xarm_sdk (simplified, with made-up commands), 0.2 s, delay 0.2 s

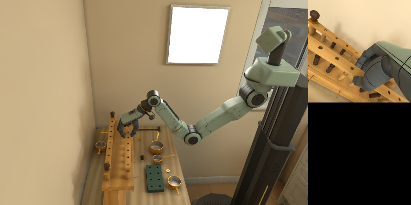R 740 110 346, 5 1 -100, 99 16 5, 22, tips 19 37 148, 30 77 150, 8 78 149, -13 52 67. Base. Camera 571 1096 1147, 3 -86 -51, -100 -7 5
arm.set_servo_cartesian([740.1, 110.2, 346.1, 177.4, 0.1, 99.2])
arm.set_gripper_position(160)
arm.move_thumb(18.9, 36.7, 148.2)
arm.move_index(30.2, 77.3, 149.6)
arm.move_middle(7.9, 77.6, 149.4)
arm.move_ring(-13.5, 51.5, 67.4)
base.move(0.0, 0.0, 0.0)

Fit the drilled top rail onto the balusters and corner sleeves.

arm.set_servo_cartesian([740.3, 110.4, 334.3, 177.3, 0.2, 99.2])
arm.set_gripper_position(52)
arm.move_thumb(23.3, 70.7, 134.6)
arm.move_index(28.0, 61.1, 144.1)
arm.move_middle(7.3, 62.3, 143.1)
arm.move_ring(-13.4, 50.7, 68.0)
base.move(0.1, 0.0, 0.0)
